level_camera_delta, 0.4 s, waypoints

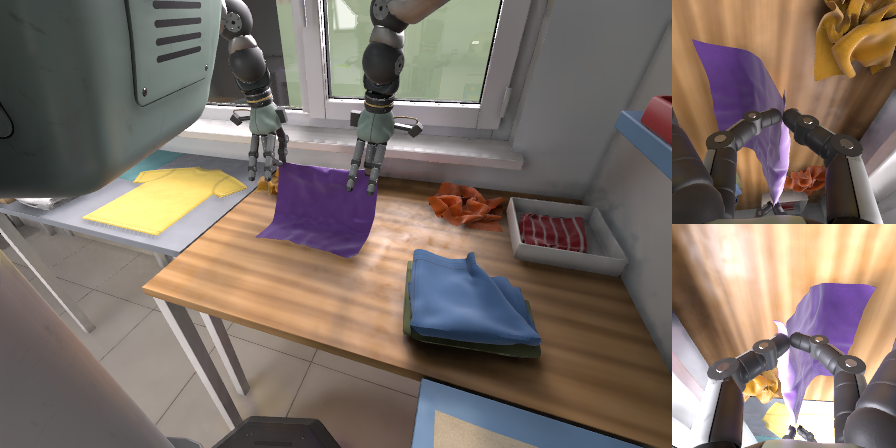R 71 316 668, -5 99 14, -35 12 -93, 0, tips 0 -3 141, 23 103 129, 0 13 144, -23 102 129. L -160 318 750, 14 99 8, 34 -12 93, 0, tips 0 8 143, 23 -102 129, 0 -10 144, -23 -103 129. Base. Camera 482, -3 58 82, 100 5 0

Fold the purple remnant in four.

R505513517503500499500t500511494m500488496r500500500 L506515517503500499499t500496499i500501500m500504498r500500500 B500500500
